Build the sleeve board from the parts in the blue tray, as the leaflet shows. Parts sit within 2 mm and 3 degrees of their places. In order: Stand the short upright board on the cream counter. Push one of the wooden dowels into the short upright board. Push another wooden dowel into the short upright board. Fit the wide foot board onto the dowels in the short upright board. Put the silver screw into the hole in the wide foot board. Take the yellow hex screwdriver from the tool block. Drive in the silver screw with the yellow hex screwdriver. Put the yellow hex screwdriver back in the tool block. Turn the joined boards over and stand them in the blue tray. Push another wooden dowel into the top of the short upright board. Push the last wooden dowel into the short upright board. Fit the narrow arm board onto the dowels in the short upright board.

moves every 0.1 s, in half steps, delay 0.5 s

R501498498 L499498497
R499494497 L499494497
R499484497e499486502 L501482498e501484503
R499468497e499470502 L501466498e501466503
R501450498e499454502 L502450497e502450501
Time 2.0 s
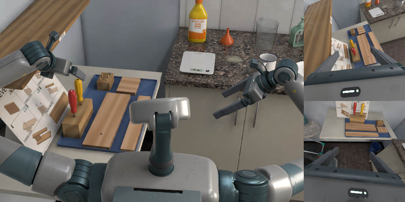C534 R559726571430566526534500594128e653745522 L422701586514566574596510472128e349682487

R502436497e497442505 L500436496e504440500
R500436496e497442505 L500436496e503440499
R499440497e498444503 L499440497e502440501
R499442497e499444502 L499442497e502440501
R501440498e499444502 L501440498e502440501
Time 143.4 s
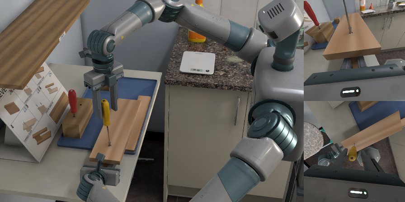C534 R460722554500600501565499576056e514651620 L461779555516540590598500482018e508746433

R502498501498356499500
R502498501498356499500
R503500502500356500500
R503500502501358498500
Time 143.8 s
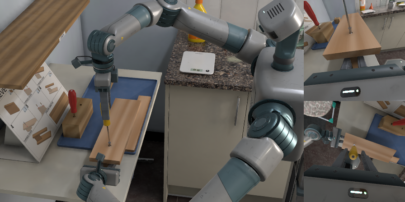C534 R460722554500600501490499599056e512656621 L461779555516540590598500482018e508746433

R503498502501358498500
R502498501501358498500
R502498501501358498500
R503498502501358498500
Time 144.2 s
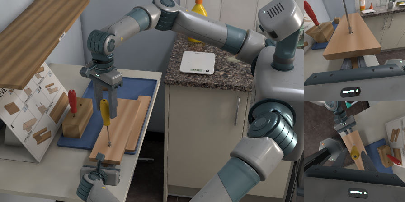C534 R460722554500600501421499561056e510660622 L461779555516540590598500482018e508746433

R503498502501358498500
R503498502499356497500
R501498503499356497500
R502498501499358497500
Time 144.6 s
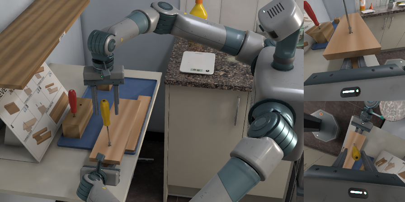C534 R460722554500600501401500485056e509665622 L461779555516540590598500482018e508746433

R503498502500358500500
R503498502500370500500
R503498502500410500500
hold
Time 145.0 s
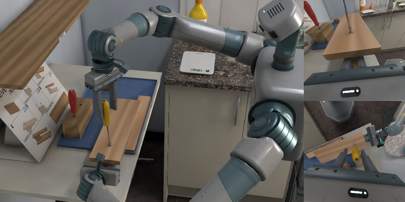C534 R460722553500600501435501424056e508668622 L461779555516540590598500482018e508746433

hold
R502498501500496500460
R503498502500500500460
R503498502500500500460
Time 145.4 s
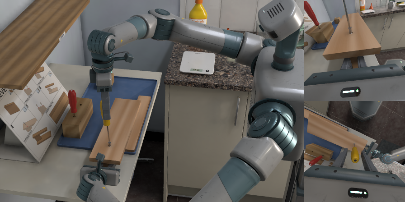C534 R460722553500600501519501402056e507671622 L461779555516540590598500482018e508746433

R502498504500500500490
R502498504500514500490e502494497
R503500502500554500490
R503500502499596502500
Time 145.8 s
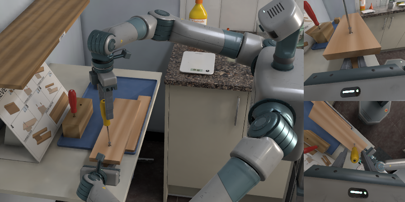C534 R460722553500600501538501408056e507672622 L461779555516540590598500482018e508746433

R503502502499628502500
R503502502499642502500
R502502501499646502500
R502502501499648502500
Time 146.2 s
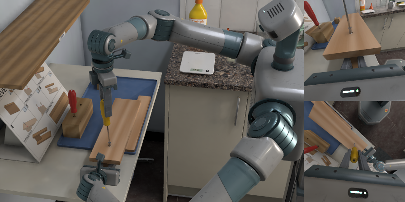C534 R460722554500600501537501407027e507671622 L461779555516540590598500482018e508746433

R502502501499648502500
R502502501499646502500
R502502501499646502500e507480500
R502502501498646503500
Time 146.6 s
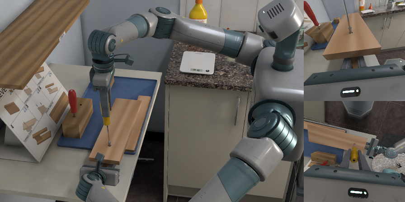C534 R460722554500600501479501402027e508669623 L461779555517540590598500481018e508746433

R502502501498648503500
R502502501500648504500
R500502500500648504500
R500502500500648504500
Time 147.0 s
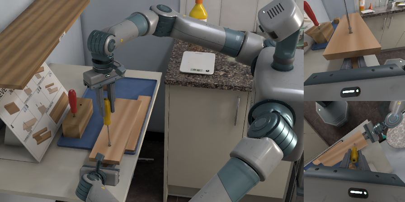C534 R460722554500600502415501447027e508666622 L461779555517540590598500481018e508746434

R500502500500648504500
R501502503500648504500
R501502503500648504500
R501502503500646504500
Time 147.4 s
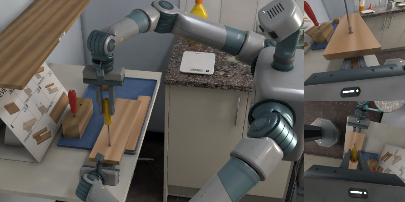C534 R460722554501600501403500525027e510662622 L461779555517540590598500481018e508746434

R501504503500646504500e511470490
R501504503501648503500
R502504501501648503500
R501504503501648503500
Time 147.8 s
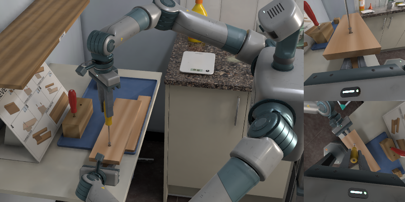C534 R460722554501600501452499588027e511659621 L461779555517540590598500481018e508746434

R502504501501648503500
R501504503501648503500
R501504503501648503500
R501504503501634503500
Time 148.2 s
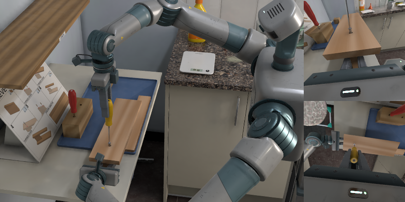C534 R460723554501600501530499596027e513654621 L461779555517540590598500481018e508746434

R502504501502594501500
R502504501502552501500
hold
hold
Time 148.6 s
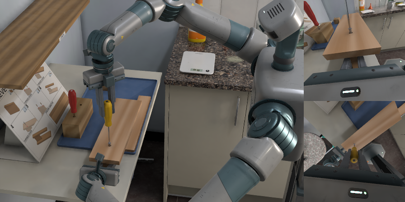C534 R460723554500600500590499544027e515649619 L461779555517540590598500481018e508746434

hold
hold
hold
hold
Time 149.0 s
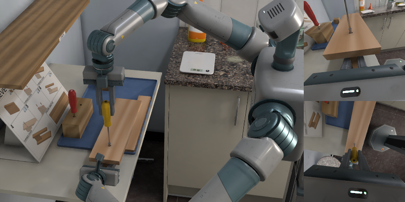C534 R460723553500600501599500488027e517645617 L461779555517540590598500481018e508746434

R501504503502504501529
hold
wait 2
R503496502500488500500
R503496502500446500500
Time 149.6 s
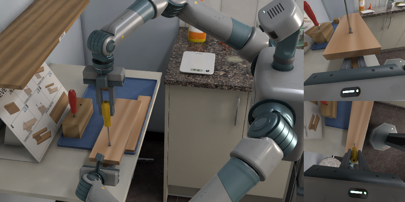C534 R460723553500600501599500486027e517644616 L461779555517540590598500481018e508746434

R503498502498404499500
R503498502499374497500
R502498504501362498500
R502498501500358500500
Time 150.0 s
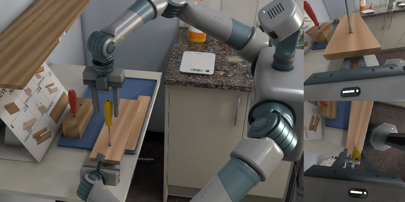C534 R460724553500600501599500484056e517645616 L461779555516540590598500482018e508746433

R502498501500358500500
R503498502499358497500e487532506
R503498502501358498500
R503498502501358498500
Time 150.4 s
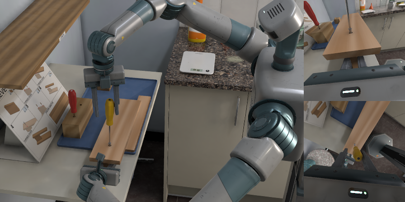C534 R460723554500600501596500526056e515648618 L461779555516540590598500482018e508746433

R502498501500358500500
R502498501498356499500
R501498503499356497500
R502498504501356498500
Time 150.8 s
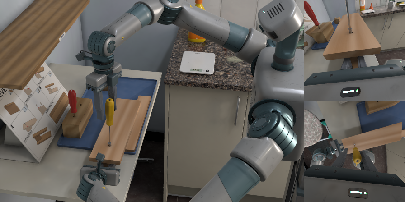C534 R460723553500600501548499588056e513653620 L461779555516540590598500482018e508746433

R503498502501358498500
R503498502500358500500
R503500502499358497500
R502498501499358497500
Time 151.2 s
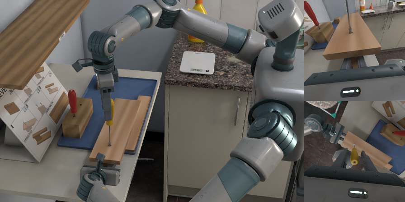C534 R460723553500600501469499595056e511658621 L461779555516540590598500482018e508746433

R502498501499358497500
R502498501500356500500e493518496
R503498502500356500500
R502498504500356500500
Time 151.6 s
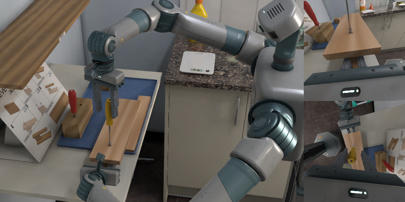C534 R460723553500600501410499543056e510662622 L461779555516540590598500482018e508746433

R503498502501358498500
R501498503501358498500
R502498501501358498500
R503498502501358498500
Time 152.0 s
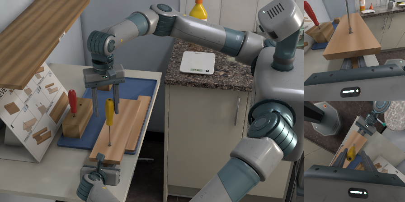C534 R460723553500600501406500465056e508666622 L461779555516540590598500482018e508746433

R503498502501370498500
R503498502500410500500
hold
hold
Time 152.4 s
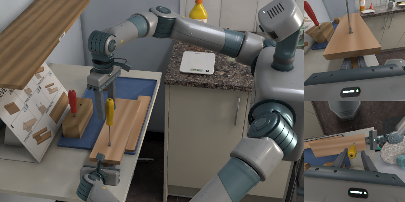C534 R460723554500600501461501408056e508669623 L461779555516540590598500482018e508746433

R502498501500496500460
R502498501500498500460
R502498501500500500460
R503498502500500500490
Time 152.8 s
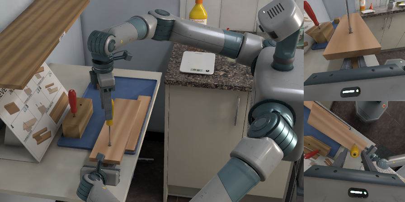C534 R460723554500600501532501405056e507671622 L461779555516540590598500482018e508746433

R503500502500514500490
R503500502500554500490
R503502502499596502500
R503502502499626502500
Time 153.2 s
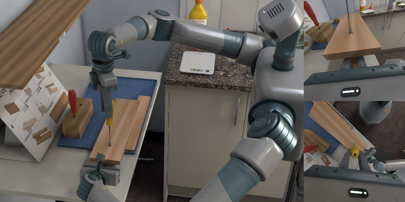C534 R460723554500600501539501408027e507672622 L461779555516540590598500482018e508746433

R503502502499640502500e504484498
R503502502499646502500
R502502501499648502500
R502502501499648502500
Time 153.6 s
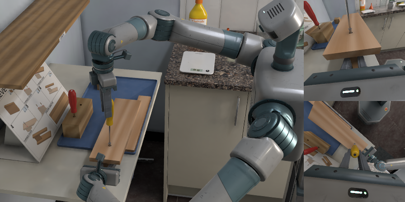C534 R460723553500600501536501407027e507671622 L461779555516540590598500482018e508746433

R502502501499648502500
R502502501498648503500
R503502499500648504500
R501502498500648504500
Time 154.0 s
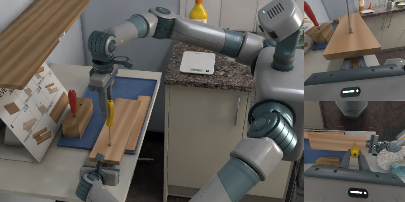C534 R460723554500600502462502408027e508669622 L461779555517540590598500481018e508746434

R500504500501648503500
R500504500501648503500e507476492
R500504500501648503500
R500504500502648504500
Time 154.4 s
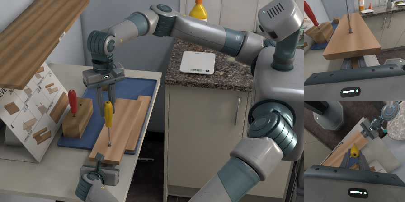C534 R460723554501600501407501464027e509666622 L461779555518541590598500481018e508746434

R500504500502648504500
R500504500502648504500
R500504500502648504500
R500504500502648504500
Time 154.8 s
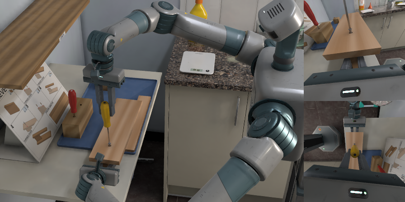C534 R460723554501600501410501543027e509663622 L461779555518541589598500481018e508746434

R500504500502648501500
R501504503501648503500
R501504503501648503500
R501504503501648503500
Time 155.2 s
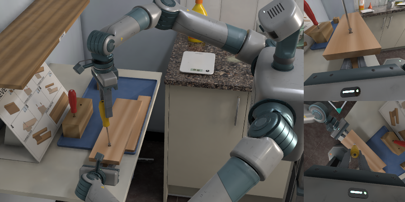C534 R460723554501600500459500591027e511659622 L461779555518541589598499481018e508746434

R501504503502648501500e513466478
R501504503502648501500
R500504504502634501500
R500504504501594503500
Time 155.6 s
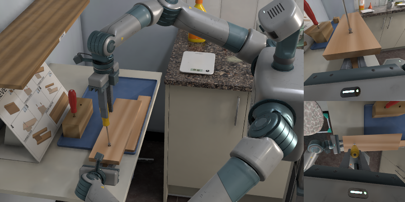C534 R460723553500600501547499588027e513654620 L461779555518541589598499481018e508746434

hold
R501504505502524501500
hold
hold
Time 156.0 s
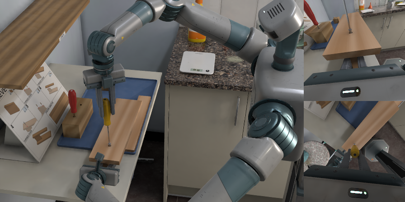C534 R460723553500600501596500527027e515648618 L461779555518541589598499481018e508746434

hold
hold
R502504504502504501529
hold
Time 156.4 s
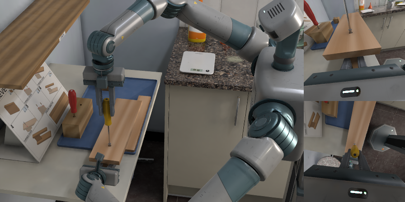C534 R460723553500600501599500489027e516645617 L461779555518541589598499481018e508746434

hold
hold
R502498501500488500500
R502498501500446500500
R501498503498404499500
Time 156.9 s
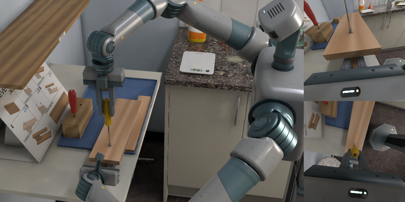C534 R460723553500600501599500488036e517645617 L461779555518541589598500481018e508746434

R502498504498374499500
R502498504498360499500
R503498502500356500500
R502498501500356500500
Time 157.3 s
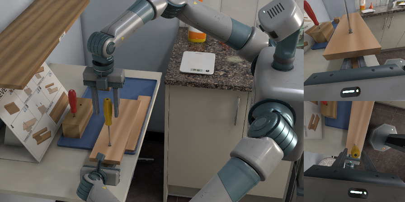C534 R460724553500600502599500488056e517645616 L461779555516541590598500482018e508746433

R503498502501356498500
R503498502501356498500
R502498501501356498500
R503498502500354500500
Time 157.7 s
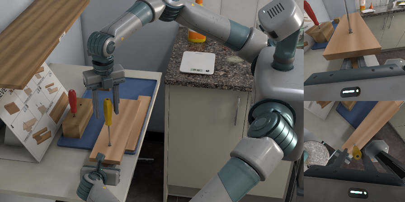C534 R460724554500600501588499547056e514650619 L461779555516541590598500482018e508746433

R502498501498354499500
R502498504499354497500
R501498503501356498500e492526498
R503498502501356498500
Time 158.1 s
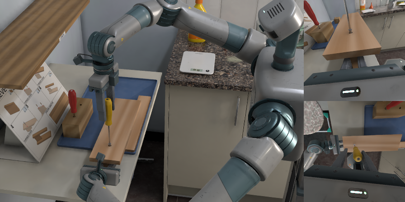C534 R460724554500600501526499597056e512656621 L461779555516541590598500482018e508746433

R503498502500356500500
R503498502498356499500
R502498501499356497500
R502500501501354498500
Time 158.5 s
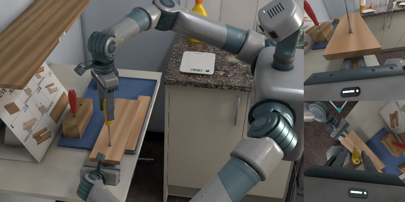C534 R460724554500600501446499584056e510661622 L461779555516541590598500482018e508746433

R502498501501354498500
R503498502500354500500
R503498502501356498500
R502498504501356498500
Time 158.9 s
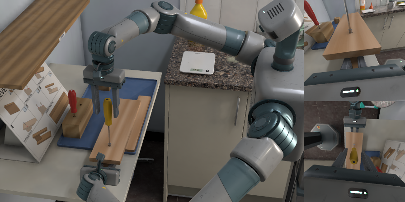C534 R460723554500600501402500518056e509664623 L461779555516541590598500482018e508746433

R503498502501356498500
R502498501499356497500e496512495
R502498501499354497500
R503498502500368500500
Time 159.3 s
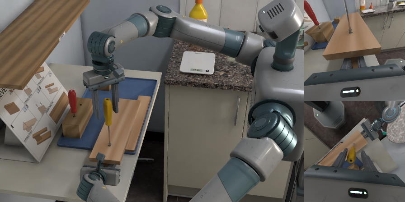C534 R460723553500600501420501440056e508668623 L461779555516541590598500482018e508746433

R503498502500410500500
R503498502500452500500
hold
R502500501500496500460
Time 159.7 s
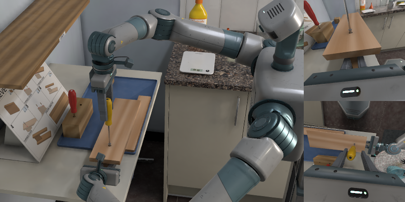C534 R460723554500600501489501401056e507671623 L461779555516541590598500482018e508746433

R502500501500500500460
R503498502500500500460
R503498502500500500490
R503498502500514500490
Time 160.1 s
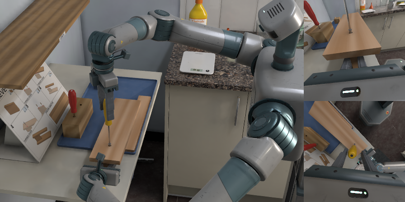C534 R460723554500600501546501411056e507672623 L461779555516541590598500482018e508746433

R503500502500556500490
R503502502499598502500
R503502502499632502500
R503502502499644502500
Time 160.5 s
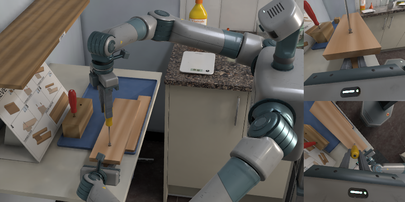C534 R460723553500600501547501412027e507672622 L461779555516541590598500482018e508746433

R502502501499650502500
R502502501499650502500
R502502501499652502500
R502502501498652503500
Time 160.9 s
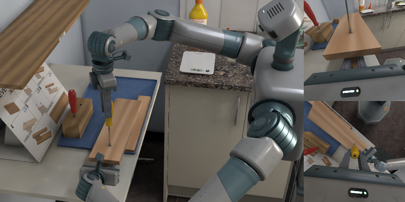C534 R460723554500600501527501404027e507671623 L461779555518541590598500481018e508746434

R502502501498652503500
R502502501500650504500e505482499
R500502500500650504500
R500504500500652504500
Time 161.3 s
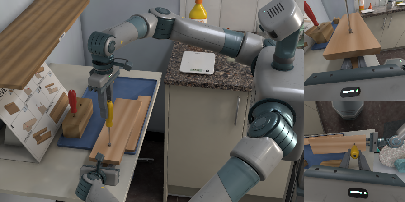C534 R460723554500600502451502413027e508669622 L461779555517541590598500481018e508746434

R500504500500652504500
R500504500501652503500e507474492
R500504500501652503500
R500504500501652503500
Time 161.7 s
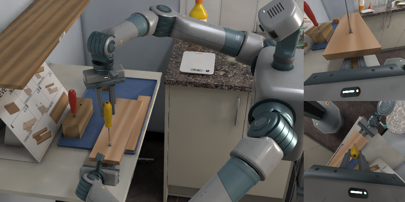C534 R461724554501600501403501477027e508667623 L461779555517541590598500481018e508746434

R500504500501650503500
R500504500501650503500
R499504502501650503500
R501504503501652503500
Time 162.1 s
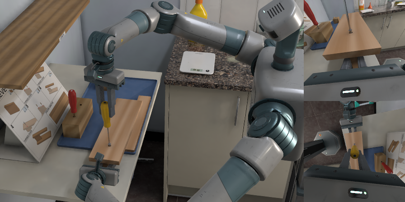C534 R460724554501600500417500556027e510663623 L461780555518541589598499481018e508746434

R501504503501652503500
R501504503501652503500
R501504503501652503500
R501504503501652503500e513466478
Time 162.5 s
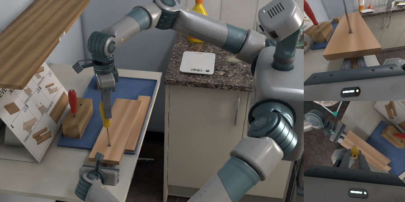C534 R460724554500600501484499599027e511658622 L461780555518541589598499481018e508745434

R501504503501652503500
R501504503501638503500
R501504503501596503500
R501504503502554501500
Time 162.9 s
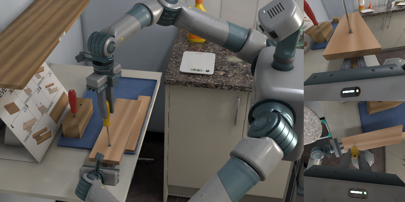C534 R460724553500600501561499579027e513654621 L461780555518541589598499481018e508746434

hold
hold
hold
hold
